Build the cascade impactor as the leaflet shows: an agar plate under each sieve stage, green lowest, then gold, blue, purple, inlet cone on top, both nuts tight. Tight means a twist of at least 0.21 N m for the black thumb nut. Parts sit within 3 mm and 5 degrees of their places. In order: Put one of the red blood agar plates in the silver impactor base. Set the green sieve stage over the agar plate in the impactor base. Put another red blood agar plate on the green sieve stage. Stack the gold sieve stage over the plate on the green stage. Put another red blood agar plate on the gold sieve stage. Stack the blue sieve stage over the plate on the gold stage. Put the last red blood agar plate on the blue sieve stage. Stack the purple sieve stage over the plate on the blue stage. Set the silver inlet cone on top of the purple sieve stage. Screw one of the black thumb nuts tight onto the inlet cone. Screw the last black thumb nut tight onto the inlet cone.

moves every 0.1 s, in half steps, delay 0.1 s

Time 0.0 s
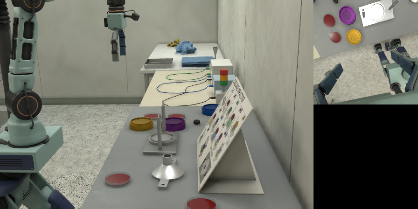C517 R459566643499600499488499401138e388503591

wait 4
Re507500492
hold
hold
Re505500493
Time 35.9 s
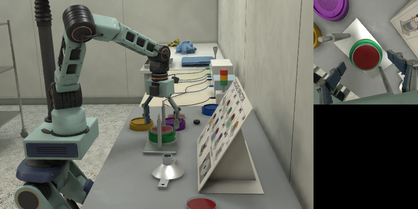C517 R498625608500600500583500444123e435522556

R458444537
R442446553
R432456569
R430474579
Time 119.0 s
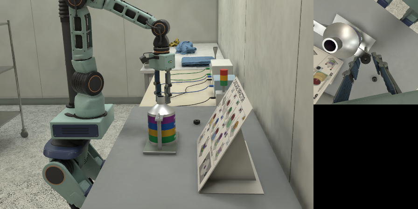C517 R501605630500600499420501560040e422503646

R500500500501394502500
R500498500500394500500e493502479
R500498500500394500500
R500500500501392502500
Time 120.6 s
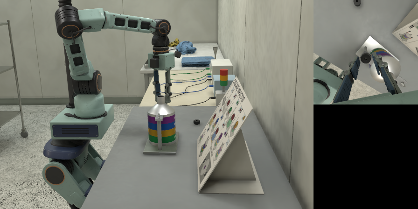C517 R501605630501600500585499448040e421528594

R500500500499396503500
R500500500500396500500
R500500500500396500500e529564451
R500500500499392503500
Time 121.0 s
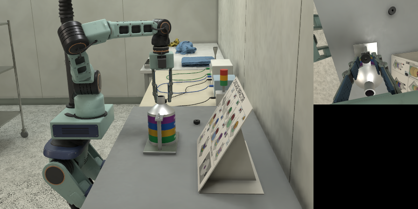C517 R501605630501600500597499523040e427541583

R500500500499392503500
R500500500500402500500e522546477
R498500501500440500500
R500500500498480501500
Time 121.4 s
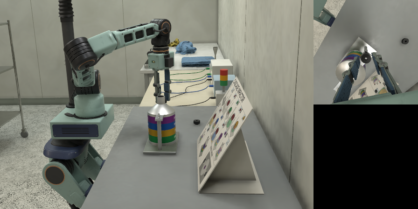C517 R501605630500600500562500579040e432551578

hold
hold
R500500500500502500485
R500500500500504500500
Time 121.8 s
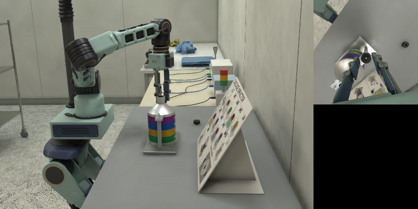C517 R501605630500600499561500579039e432551578

R500500500500512500500
R499500498500544500500
R499500498500576500500
R499500498500590500494
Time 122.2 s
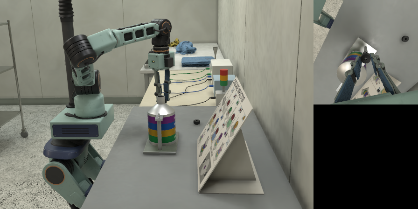C517 R502605630500600500577500564029e431548579

R498500501500592500500
R498500501500592500500
R500500500500594500500
R500500500500592500500
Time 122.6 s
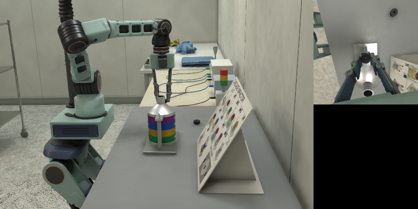C517 R502605630500600500600500491029e424533589

R500500500499592498500
R500502500499594498500
R500502500500594500500
R500502500500592500500
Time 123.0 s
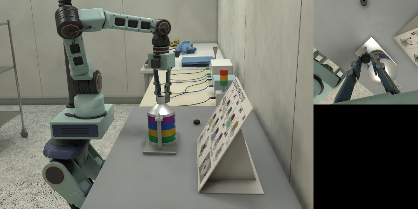C517 R501605630500600500570500429029e419522601

R500502500500592500500
R500502500500592500500
R500502500500590500500
R500502500500590500500
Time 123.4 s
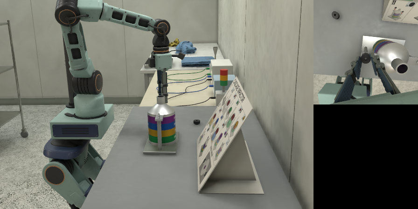C517 R501605630501600501509501400029e417513615

R500502500498592501500
R501502502498594501500
R501502502500590500500
R500502500499590498500
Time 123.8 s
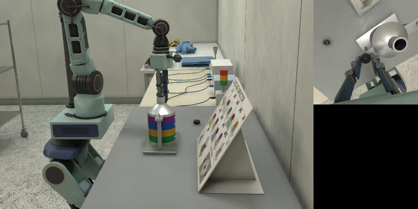C517 R501605630500600500442501418029e418506631

R501502502499592498500
R501502502500592500500
R500502500500590500500
R500502500500590500500
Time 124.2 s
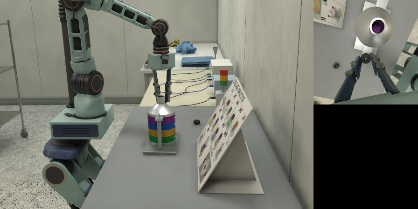C517 R501605630501600500406501467029e420504640

R500502500500592500500
R500500500500590500500
R500500500499590498500
R498500501499590498500
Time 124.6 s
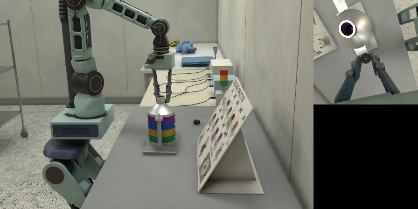C517 R501605630500600500406501535029e421503645

R500500500500590500500
R500500500500592500500
R498500501500592500500
R498500501500588500500
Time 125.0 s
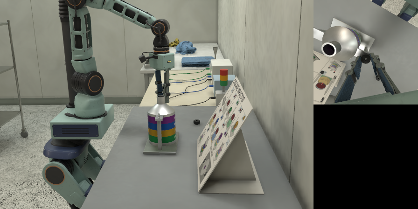C517 R501605630500600500458501591029e422503647

R498500501500560500500
R498500501498524501500
hold
R498500501500500500500
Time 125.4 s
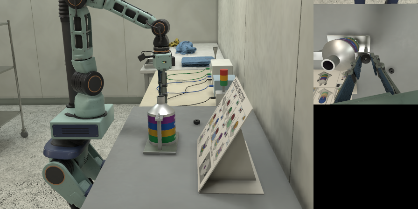C517 R501605630500600499484501599029e422503648

R498500501500500500511
R498502501500496500500
R500504500502490499500
R502504499502460499500e503500505
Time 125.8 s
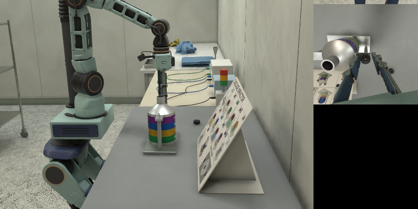C517 R501605630500600499482501598040e422503648

R500502500500420500500
R500500500498400501500
R500498500501396502500
R502498499501396502500e498502488
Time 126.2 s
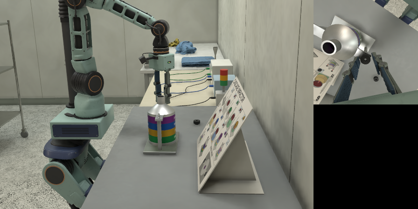C517 R501605630500600500424500565040e421503646

R500500500500394500500
R500500500500396500500
R500500500500396500500e494504467
R500500500500396500500
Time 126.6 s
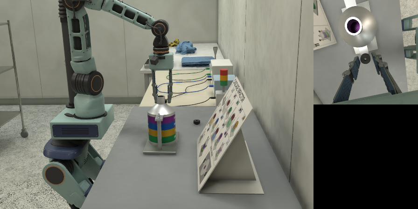C517 R501605630500600500400500501040e420504641

R500498500498396501500
R500498500498398501500
R500500500501396502500
R500500500501396502500
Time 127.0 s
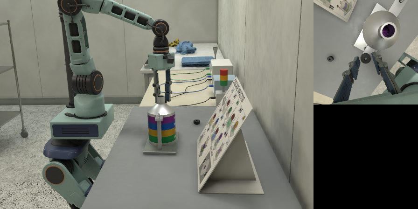C517 R501605630500600500437500423040e418508625

R500500500500398500500
R500498500498398501500
R499500498498394501500
R502500499501396502500
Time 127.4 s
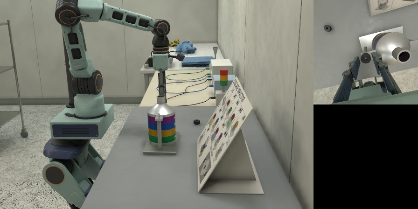C517 R501605630501600499510499400040e418517607

R500500500501396502500
R500500500498398501500
R498500501498396501500
R500500500498394501500
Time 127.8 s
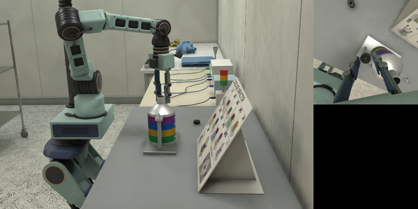C517 R501605630500600500578500437040e422529593

R502500499500398500500
R500500500501398502500e529564451
R500500500499396503500
R500500500498396501500
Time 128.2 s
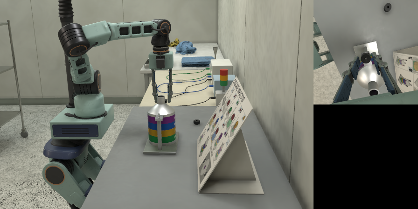C517 R501605630500600500599500511040e428542582

R500500500498400501500
R499500498498432501500
R500500500500472500500
hold
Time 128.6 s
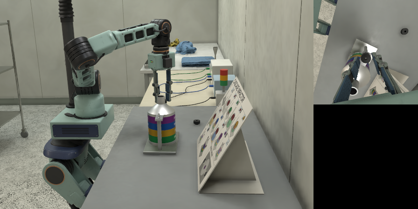C517 R502605630500600500582500557040e432550578

hold
R500502500500500500485
R500500500500504500500
R500500500500510500500
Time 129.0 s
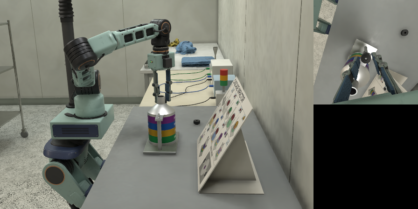C517 R501605630500600500582500557032e431550578

R500500500500538500500
R497500499500570500500
R498500501500590500500
R498500501500596500495
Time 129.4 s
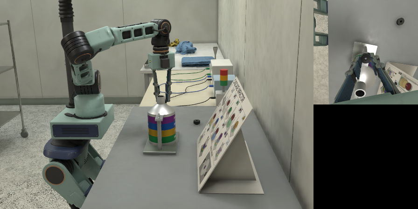C517 R502605630501600500599499516029e427542583

R500500500500594500500
R500500500500594500500
R500500500500594500500
R500500500500594500500
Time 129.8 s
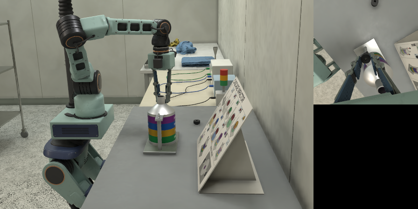C517 R501605630500600500585500447029e422529593

R500500500500594500500
R500502500500596500500
R500502500500594500500
R500502500499594498500
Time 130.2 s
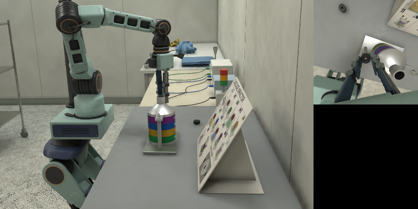C517 R501605630500600500529500404029e419518606

R500502500499594498500
R500502500500594500500
R500502500500594500500
R500502500500594500500
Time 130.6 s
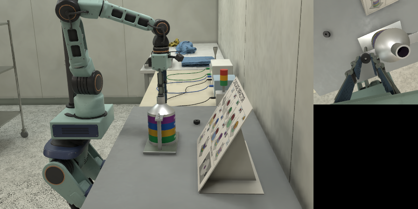C517 R501605630500600500459501409029e417510622

R500502500500594500500
R500502500500594500500
R501502502498592501500
R501502502498594501500
